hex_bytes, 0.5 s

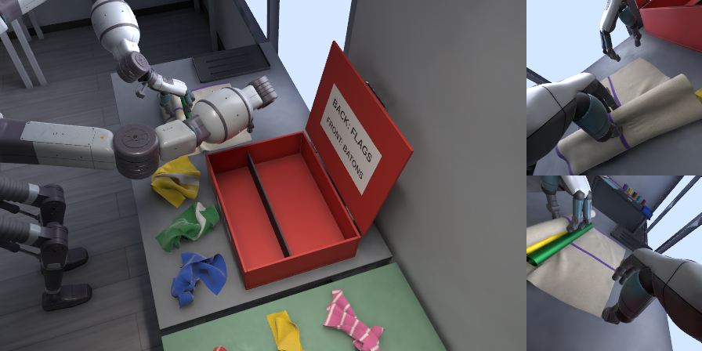R -65 1181 1207, 0 100 1, -32 -1 95, 70, tips 21 13 153, 30 103 155, 6 103 155. L -316 1190 1261, 2 100 2, -95 2 -32, 31, tips 21 -32 153, 30 -83 155, 6 -84 154. Base. Camera 1254, 0 78 63, 100 0 0

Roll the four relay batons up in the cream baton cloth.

8008008008008008006928008008008008008008008008007F97ED76A9BA80F7FBDDF800800800800800800800800800800800800
